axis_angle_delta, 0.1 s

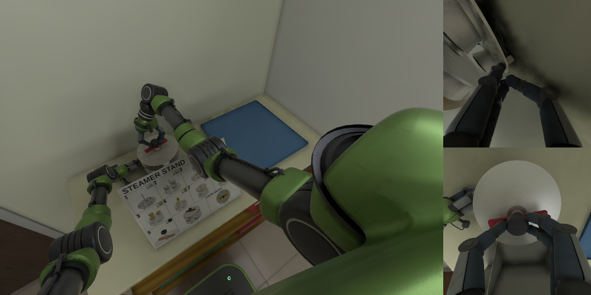R 734 -90 176, 0 -1 -100, 6 -100 1, 30, tips 0 -25 146, 12 24 147, -12 22 147. L 782 21 22, 41 -77 -48, 31 62 -72, 0, tips 0 -9 135, 12 -28 158, -12 -12 156. Base. Head -33 51. Camera 98 -41 838, 52 -34 -78, -54 -84 0

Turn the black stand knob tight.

right position: 0.1 0.1 -0.2; rotation: 0.01 -0.01 -1.00 38.9; gripper: 1.3; thumb: 0.0 1.4 -0.5; index: 0.0 -0.9 -0.3; middle: 0.0 -0.8 -0.4
left position: -0.2 0.0 -0.6; rotation: 0.97 0.22 -0.09 0.9; thumb: 0.0 -0.2 -0.1; index: 0.0 1.8 -0.2; middle: 0.0 0.2 0.0
base: 0.0 0.0 0.0
head: -0.2 0.0
